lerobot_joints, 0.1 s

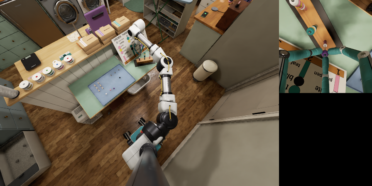R joints 104 48 -85 53 87 -101 -86, 696 -541 147, 0 0 -100, -2 100 0, 13, tips 0 -15 198, 10 6 198, -10 6 198. Torso joints 254. Base. Camera 129 -47 952, 27 -23 -93, -66 -75 0
{"j1.pos": 103.8, "j2.pos": 48.2, "j3.pos": -84.6, "j4.pos": 53.4, "j5.pos": 86.9, "j6.pos": -100.8, "j7.pos": -86.2, "grip.pos": 7, "thumb_x.pos": 0.0, "thumb_y.pos": -14.5, "thumb_z.pos": 198.5, "index_x.pos": 10.3, "index_y.pos": 6.2, "index_z.pos": 198.4, "middle_x.pos": -10.0, "middle_y.pos": 5.8, "middle_z.pos": 198.4, "t1.pos": 254.4, "forward.pos": 0.0, "left.pos": 0.0, "turn_left.pos": 0.0}

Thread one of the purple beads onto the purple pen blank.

{"j1.pos": 100.6, "j2.pos": 49.5, "j3.pos": -84.2, "j4.pos": 55.4, "j5.pos": 86.6, "j6.pos": -98.0, "j7.pos": -85.5, "grip.pos": 0, "thumb_x.pos": 0.0, "thumb_y.pos": -12.4, "thumb_z.pos": 197.4, "index_x.pos": 6.4, "index_y.pos": 4.7, "index_z.pos": 197.2, "middle_x.pos": -5.3, "middle_y.pos": 4.6, "middle_z.pos": 196.5, "t1.pos": 254.4, "forward.pos": 0.0, "left.pos": -0.1, "turn_left.pos": 0.0}
